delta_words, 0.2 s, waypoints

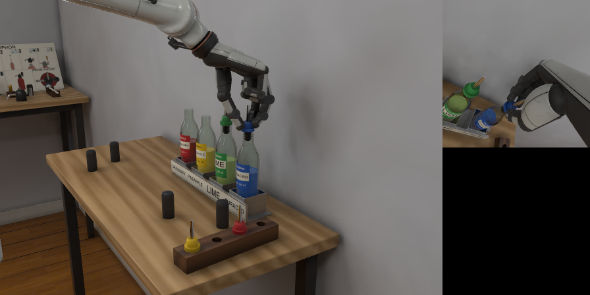R 61 270 1068, 16 98 -8, 92 -12 37, 13, tips 22 47 176, 35 82 178, 8 80 178, -15 61 80, -31 59 72. Base. Camera 507, 0 30 95, 100 1 0

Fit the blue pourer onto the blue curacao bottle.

R right 1 down 8 tipaway 0 close 13t501511497i498492497m500498499r500500500l500500500 B500500500
